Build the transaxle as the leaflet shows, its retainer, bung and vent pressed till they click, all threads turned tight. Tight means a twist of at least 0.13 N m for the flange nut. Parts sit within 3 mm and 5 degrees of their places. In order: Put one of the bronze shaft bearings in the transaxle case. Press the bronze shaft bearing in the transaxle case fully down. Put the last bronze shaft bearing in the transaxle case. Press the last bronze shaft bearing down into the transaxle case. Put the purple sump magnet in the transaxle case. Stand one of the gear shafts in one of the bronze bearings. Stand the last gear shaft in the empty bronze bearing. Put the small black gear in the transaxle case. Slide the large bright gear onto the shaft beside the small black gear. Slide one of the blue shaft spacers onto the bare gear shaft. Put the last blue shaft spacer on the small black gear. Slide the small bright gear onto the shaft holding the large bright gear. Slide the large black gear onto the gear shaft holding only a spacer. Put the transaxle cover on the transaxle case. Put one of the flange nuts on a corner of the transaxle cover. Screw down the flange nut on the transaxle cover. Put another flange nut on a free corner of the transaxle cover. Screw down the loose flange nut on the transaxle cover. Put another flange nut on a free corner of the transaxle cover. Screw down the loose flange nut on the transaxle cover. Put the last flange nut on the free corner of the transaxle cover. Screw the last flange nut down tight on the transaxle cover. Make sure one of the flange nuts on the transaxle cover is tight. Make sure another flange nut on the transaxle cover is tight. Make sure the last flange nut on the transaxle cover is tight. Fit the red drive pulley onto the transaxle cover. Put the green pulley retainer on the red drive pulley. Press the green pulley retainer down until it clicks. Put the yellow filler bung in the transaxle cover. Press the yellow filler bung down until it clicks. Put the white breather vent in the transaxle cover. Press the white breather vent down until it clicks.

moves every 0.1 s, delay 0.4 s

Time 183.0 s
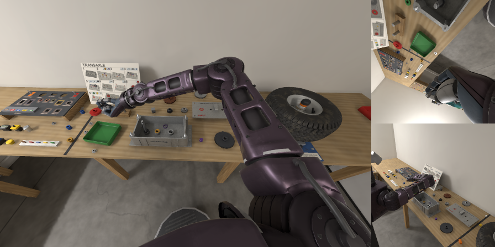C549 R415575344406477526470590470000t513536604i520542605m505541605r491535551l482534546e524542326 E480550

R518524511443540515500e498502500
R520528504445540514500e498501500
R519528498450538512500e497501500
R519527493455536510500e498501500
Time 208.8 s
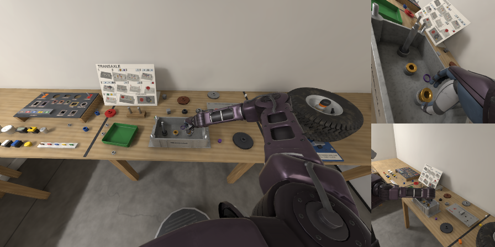C549 R503646363500600500451500587042t513512604i520567606m506567605r491534556l482533549e564563319 E480550

R500500499
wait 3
Rt500505500i500495500m500496500
hold
Rt500505500i500494500m500496500
Rt500504500i500494499m500496500
Rt500504500i500494499m500496500
Rt500504500i500495500m500496500
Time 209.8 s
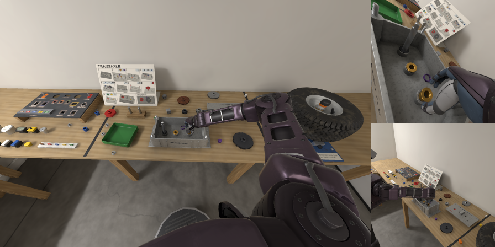C549 R503646363500600500451500587040t513513604i520566606m506566605r491534556l482533549e565563319 E480550

Rt500504500m500496500
Rt500504500i500496500m500496500
Rt500504500i500495500m500496500
Rt500504500i500495500m500496500
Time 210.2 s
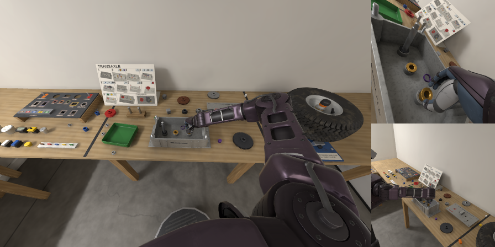C549 R503646363500600500451500587028t513519604i520558605m506561605r491534556l482533549e565563319 E480550

Rt500504500i500495500m500496500
Rt500504500i500495500m500496500
Rt499504500i500495500m500496500
Rt499504500i500495500m500496500
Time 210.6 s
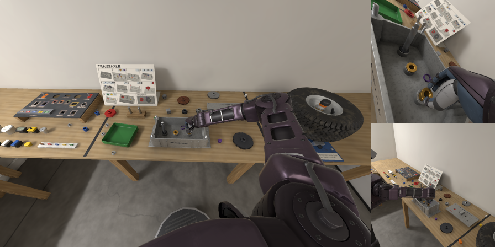C549 R503646363500600500451500587019t513523604i520553605m506556605r491534556l482533549e565563319 E480550

Rt500505500i500495500m500496500
Rt500505500m500495500
Rt500505500m500495500
Rt500505500m500495500
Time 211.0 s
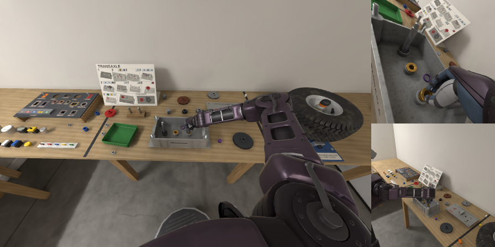C549 R503646363500600500451500587008t513528605i520547605m506551605r491534556l482533549e565563319 E480550

R499501499t500503499i499498499m500499499
R499502499t501507497i499496498m499497498r500500498l501500499
R499503499t501512495i498494497m499495497l501500498
R499505499t501505499i499498499m500498500r500500497
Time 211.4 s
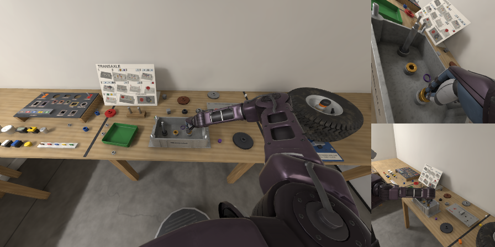C549 R503646363500600500451500587000t513533605i520542606m506545605r491534556l482533549e565563319 E480550

R500507499m500499500l500500498
R501509499r500500498l500500498
R501511499i500498500r500500498
R501512499r500501498
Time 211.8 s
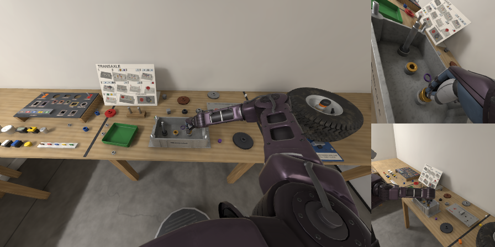C549 R503647363500600500451500587000t512536604i520541605m505543604r491534554l482533549e564564319 E480550

R502513498
R502513498t501508497i499496499m500498500
R502513498t502512495i498495498m500497499r500501498l500501499
Rm500497499l500501498
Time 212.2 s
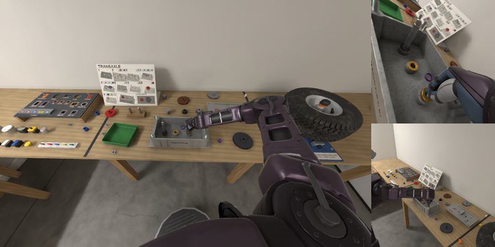C549 R503649364500600501451499587000t512535605i519541605m505542604r492534552l482533546e564566319 E480550

Rr500500498
Rr500501498l500501498
Rt502511496
R502510499
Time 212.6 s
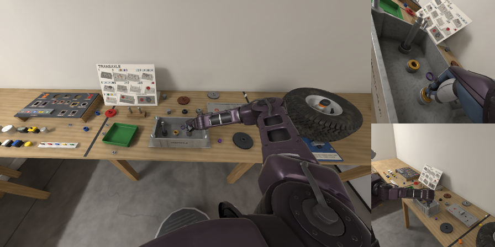C549 R503651364500600501451499587000t512536604i520540605m505541603r492535550l482534546e563567319 E480550

R503513499r500500499
R504516498t502508497i500498499m500499500r500501498l500500499
R505519498t501503498i501501500m500502501r499500500l501500500
R505520498r500499502l501499502
Rt501507497i500498499m500500501r500499503
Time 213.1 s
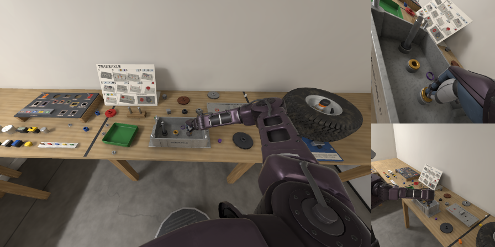C549 R503651364499600501451499587000t512536604i519540605m505541603r492536548l482535543e563567320 E480550

Rt501508498i499497499l500499502
hold
hold
R505510496
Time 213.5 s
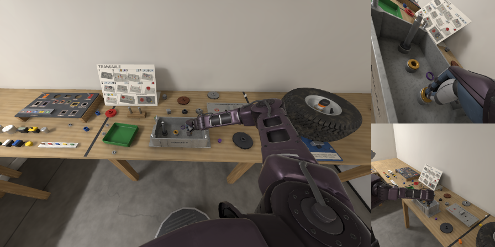C549 R503652365498600501451498587000t512534604i520539604m505541603r491536547l482535543e563568320 E480550

R505500496
R503485497m500499500e506485501
R501469499t501506498i498497499e507476502
R499460498t501508497m500497499e510473500
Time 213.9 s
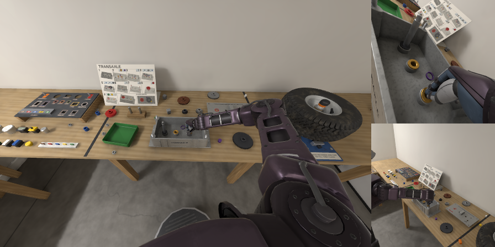C549 R503652365498600501451498587000t512535604i520538604m505541603r492535549l482534545e563568320 E480550

R499461497500500500500t501509496i498496498m500497498r500500499l500500499e509476499
R499466498t502510496i498495498m500496498l500501499
R499474499t502511496r500500498
R499480500t502510496r500501498l500501499
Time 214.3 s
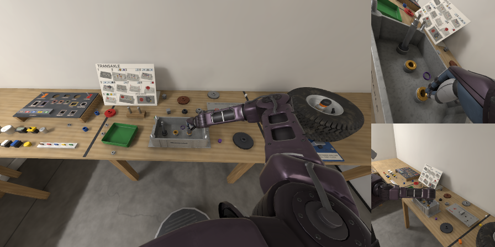C549 R505645363500600500451500587000t512537604i520541605m505542605r492535550l482534545e566562318 E480550

R499486499
R499492499t501502499i500498499m499500500l500500499
Rr500499501l501500501
Rr500499502l501499502
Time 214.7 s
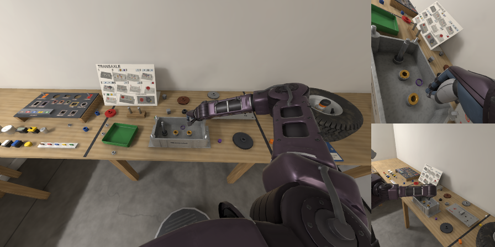C549 R505631363500600500451500587000t512537604i519541605m506542604r492535548l482535544e569554318 E480550

Rr500499502
R501500498t501502499i500499500
R509502496500503500500t501497500i501504501m500505501r500500502l500500501
R520505494500507500500t500487501i502513501m501514501r500498503l501498502
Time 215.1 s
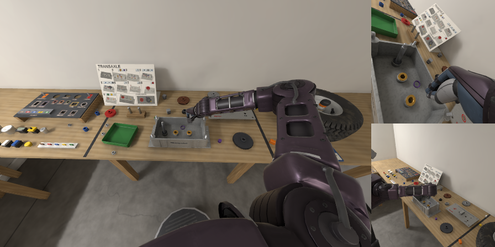C549 R504627363500600500451500587000t512536604i520542605m505543605r492536547l481535543e570552318 E480550

R533509492500511500500t500481501i501517501m501518501r500499506l501498503
R542512489500514500500t500483500i499517499m500515500
R546513488500516500500t500490500i499511499e528505479
R548514488500516500500i499506499l500500501e525504479
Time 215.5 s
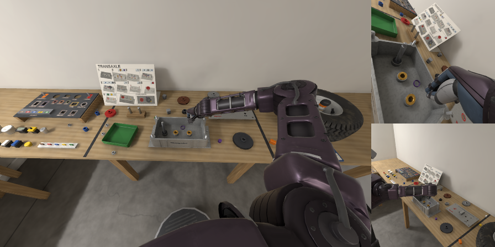C549 R506628363500600500453500588000t513536604i521543606m505544605r492535550l482534545e572552317 E480550

R547517489500516500500m500501500
R543520489500515499500l500500501
R539521490500513499500
R533519492500511499500
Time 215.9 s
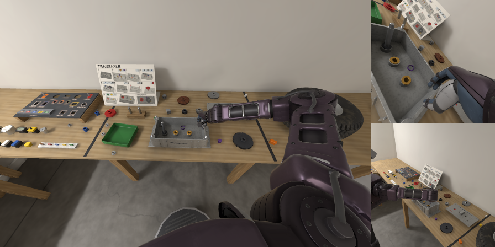C549 R523632359500600500470500596031t513517604i521561606m505562605r492534555l483532548e582555310 E480550

R526517494500509500500l500501501
R519515495500506500500
R510512497500503500500
R503509498
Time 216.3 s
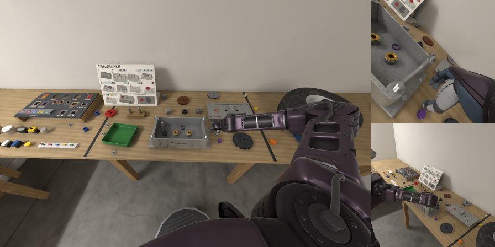C549 R541641355500600500492500600034t513516605i520563606m505563605r492534556l482532549e590558302 E480550

R499506500
hold
R499501499
hold
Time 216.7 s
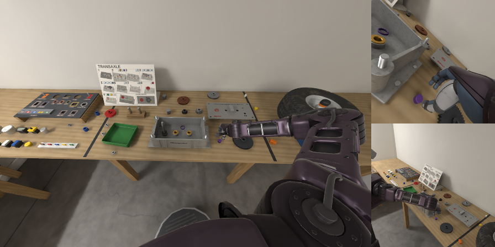C549 R550647353500600500501500600034t513516605i520563606m505563605r492534556l482533550e592560299 E480550

hold
hold
hold
hold
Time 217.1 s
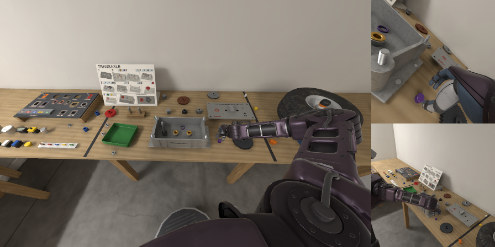C549 R550649353500600500501500600034t513516605i520563606m505563605r492534556l482533550e592561299 E480550

R499499500
hold
hold
R499500500
hold
hold
hold
R499499499
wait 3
R499508500
R499516500
R499520500
R500519499e492510506
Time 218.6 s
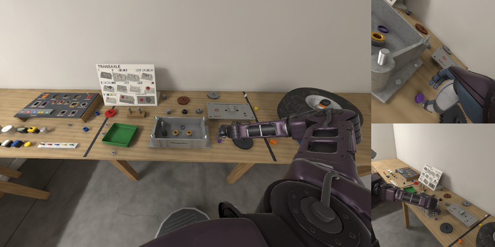C549 R550649353500600500501500600034t513516605i520563606m505563605r492534556l482533550e592561300 E480550

R500515499e493506506
R499511499
R499506499
R499504499
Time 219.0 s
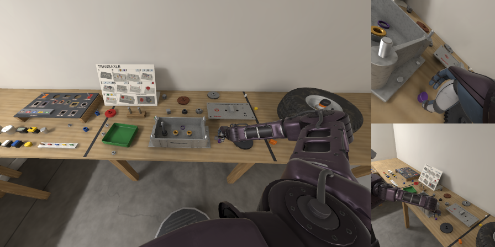C549 R550655354500600500501500600034t513516605i520563606m505563605r492534556l482533550e589564301 E480550

hold
hold
hold
Rt500505500i500494500m500495500
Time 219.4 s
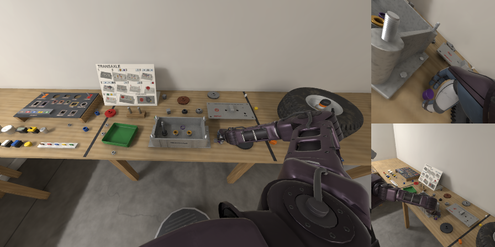C549 R550660353500600500501500600034t513516605i520563606m505563605r492534556l482533550e587566303 E480550

hold
Rt500505500i500494500m500495500
Rt500505500i500494500m500495500
Rt500504500i500494500m500495500
Rt500504500i500494500m500495500
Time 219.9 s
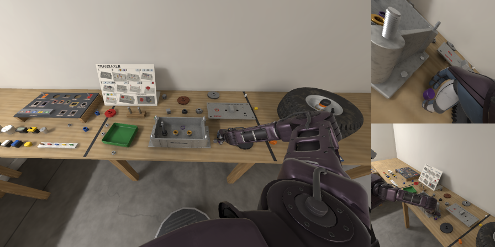C549 R550660354500600500501500600033t513517605i520562606m505562605r492534556l482533550e587566303 E480550

Rt500504500i499494500m500495500
Rt500502499i499498499m500499499
Rt500507498i499497498m500498498r500500499l500500499
Rt501511497i499495498m500497498r500500497l500500498
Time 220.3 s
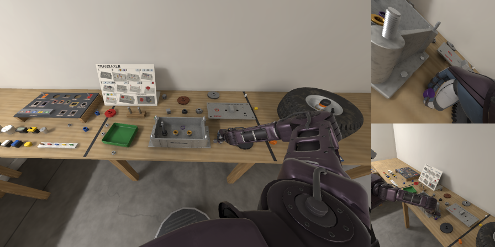C549 R550660354500600500501500600019t513523605i520554606m505555605r492534556l482533550e587566303 E480550

hold
Rm500496499l501500498
Rt501509498r500500498l501500498
Rr500500498
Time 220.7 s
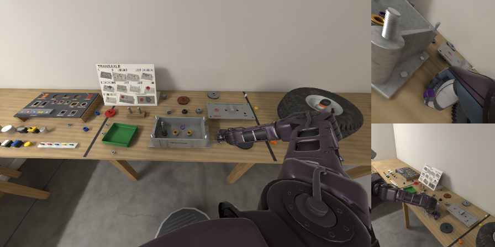C549 R550660354500600500501500600017t513523605i520552605m505553605r492534556l482533550e587566303 E480550

hold
R500494499r500500498l500500498
R500484499
R499471499
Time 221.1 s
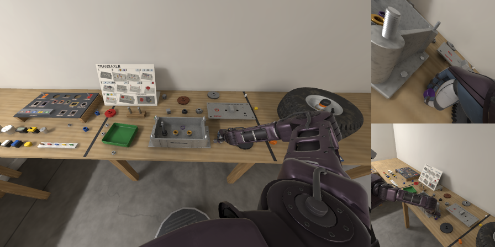C549 R550660354500600500501500600015t513524604i520552606m505553605r492534552l483533547e587566303 E480550

R499460499r500500498l500501498
R499452499
R499450499500501500500
R499452499
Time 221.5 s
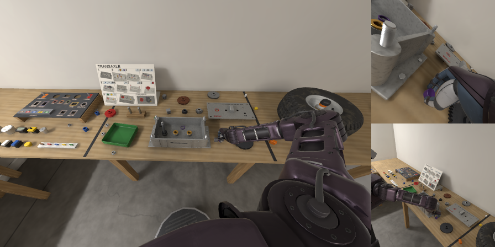C549 R551656353500600500501500600015t513524605i520552606m505553605r492534550l482533545e588565302 E480550

R499458499r500501499l500501499
R499465499
R499472500
R499480500
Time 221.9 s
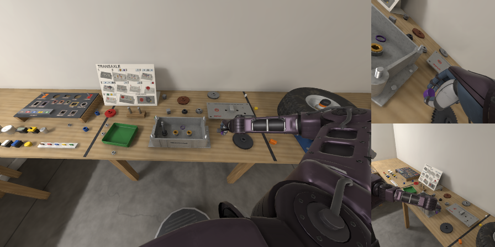C549 R550636354500600500502500600015t513524605i520552606m505553605r492534548l482534543e595557296 E480550

R499486500r499501499
R499491500
R499495499
hold
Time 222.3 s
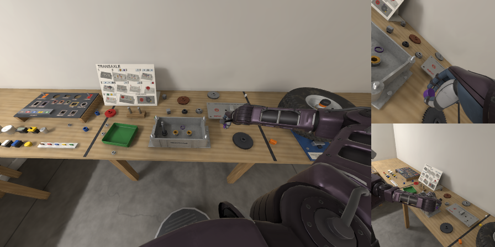C549 R550622353500600500502500600015t513524605i520552606m505553605r492535547l482535543e599553291 E480550

hold
R499499500
hold
hold
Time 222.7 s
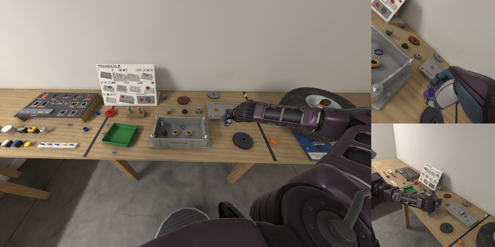C549 R550619353500600500502500600015t513524605i520552606m505553605r491535547l482535543e600552290 E480550

B501502500
B504506500
B507513500
B512520500
B516526500
B519532500
B522539500
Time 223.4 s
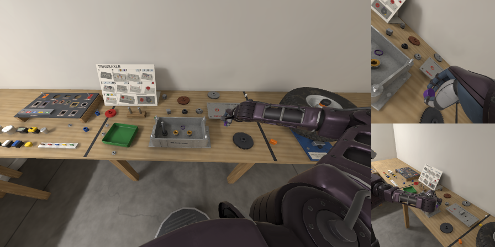C549 R550619353499600500502500600015t513524605i520552606m505553605r491535547l482535543e599552290 E480550

B525544500
B529549500
B531552500
B532555500
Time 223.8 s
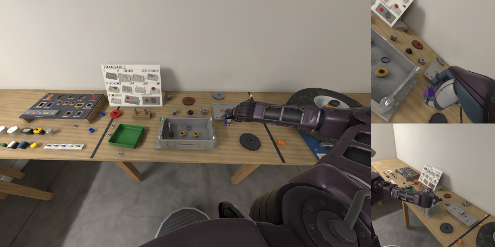C549 R550619353500600500502500600015t513524605i520552606m505553605r491535547l482535543e599552290 E480550

B534558500
B536560500
B536561500
B536562500
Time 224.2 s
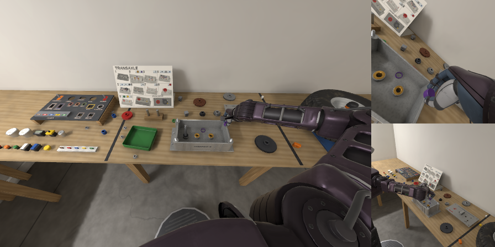C549 R550619353500600500502500600015t513524605i520552606m505553605r491535547l482535543e600552290 E480550

B537562500
B536560501
B534558501
B532556500
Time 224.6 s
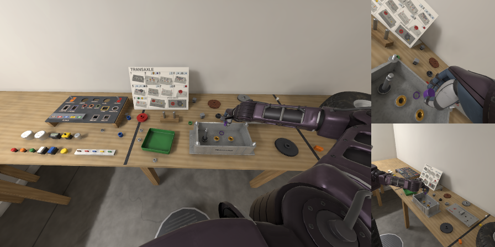C549 R550619353500600500502500600015t513524605i520552606m505553605r491535547l482535543e600552290 E480550

B531553500
B529549500
B526544500
B523539500
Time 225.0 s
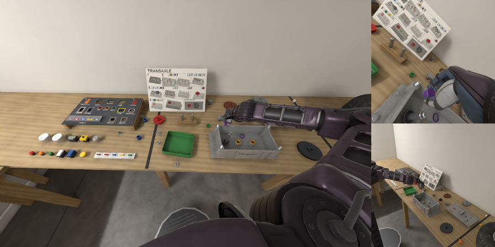C549 R550619353500600500502500600015t513524605i520552606m505553605r491535547l482535543e597552290 E480550

B520534500
B516527500
B512521500
B509514500
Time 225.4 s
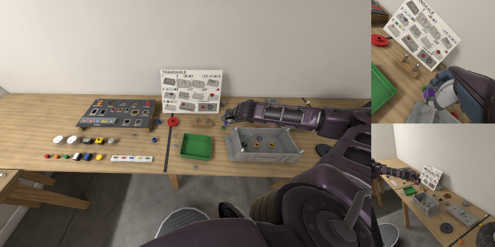C549 R551619353500600500502500600015t513524605i520552606m505553605r491535547l482535543e601552289 E480550

B504507500
hold
hold
hold
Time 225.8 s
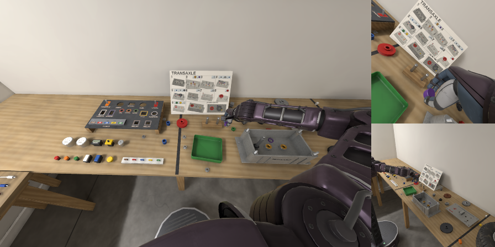C549 R551619353500600500502500600015t513524605i520552606m505553605r491535547l482535543e601552289 E480550

hold
hold
hold
hold
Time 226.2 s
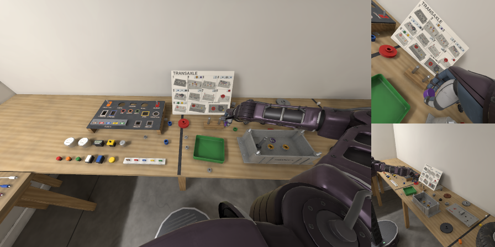C549 R551619354500600500502500600015t513524605i520552606m505553605r491535547l482535543e600552289 E480550

hold
R507501499500504500500
R516502499500509500500
R525504499500514500500
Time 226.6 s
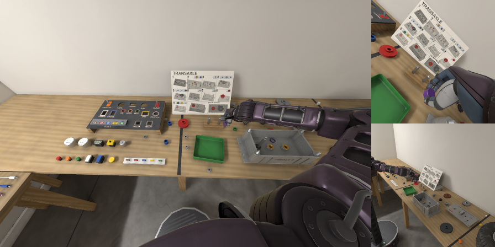C549 R550619353500600500502500600015t513524605i520552606m505553605r491535547l482535543e600552290 E480550

R531505498500517500500
R534506498500519499500
R535506499500519499500
R536506499500520500500
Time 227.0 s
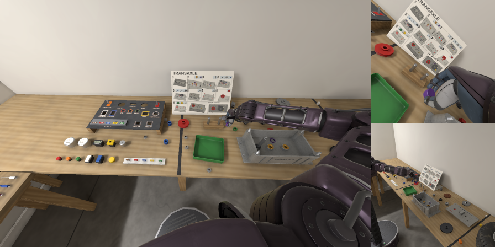C549 R554619353499600500509500600015t513524605i520552606m505553605r491535547l482535543e601552288 E480550

R535506499500519500500
R535506499500519499500
R535506498500520499500
R535506498500520500500
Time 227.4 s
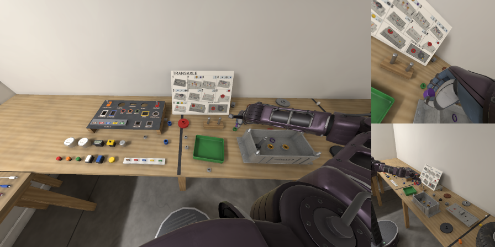C549 R568622353500600500535500594015t513524605i520552606m505553605r491535547l482535543e603552284 E480550

R535506499500519500500
R536507499500519499500
R535507499500520499500
R535507499500520499500
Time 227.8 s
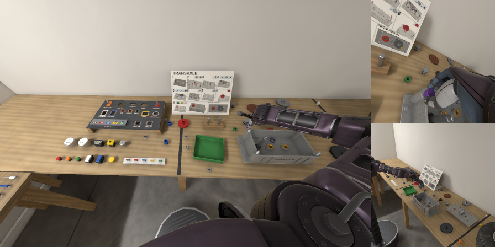C549 R584625353500600500560500580015t513524605i520552606m505553605r491535547l482535543e604552282 E480550

R535508499500519500500
R536508499500519500500
R535507499500519499500
R534507499500520499500
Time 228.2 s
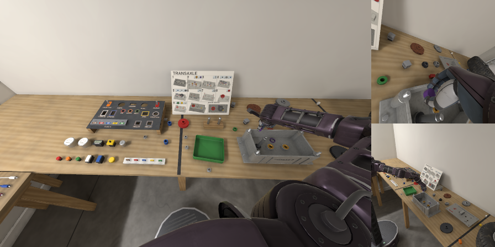C549 R599628353500600500580500559015t513524605i520552606m505553605r491535547l482535543e604553282 E480550

R534509499500519499500
R530516499500517499500e487507521
R525523499500514500500
R514526500501508500500
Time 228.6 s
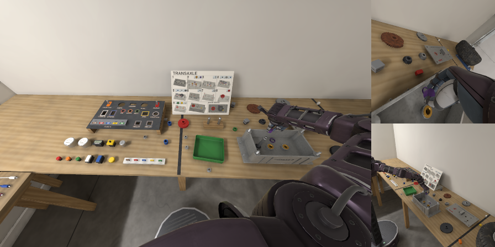C549 R615632353500600500594500534015t513524605i520552606m505553605r491535547l482535543e602554285 E480550

R505527499
R500520499
R499513499500500499500
R499507499
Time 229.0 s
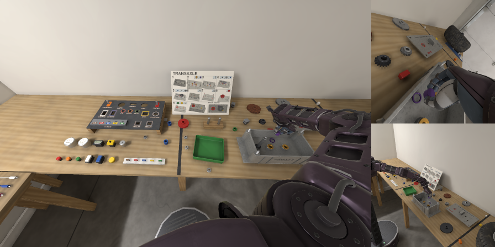C549 R628639352499600500600501510015t513524605i520552606m505553605r491535547l482535543e597557293 E480550

R499504499
hold
hold
hold
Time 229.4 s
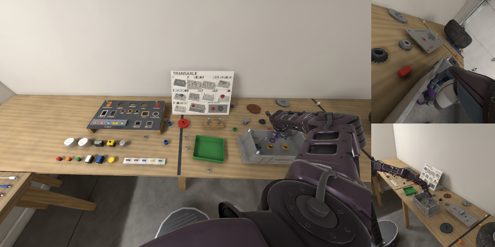C549 R630648352500600500600500507015t513524605i520552606m505553605r491535547l482535543e592563298 E480550

hold
hold
R498498498
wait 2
R499499499
hold
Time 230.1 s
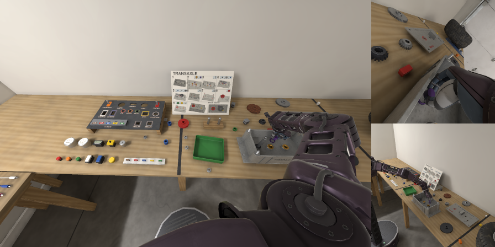C549 R630650352500600500600500507015t513524605i520552606m505553605r491535547l482535543e592564298 E480550

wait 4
R498505499
R498510500
R498511500
R498508499
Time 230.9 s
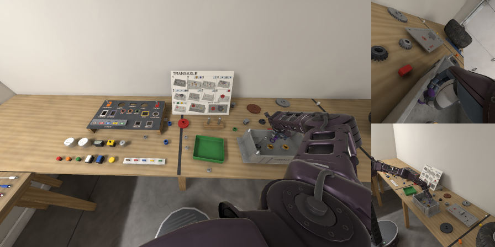C549 R630650352500600500600500507015t513524605i520552606m505553605r491535547l482535543e592564298 E480550

R498506499
R499503499
R499501499
hold
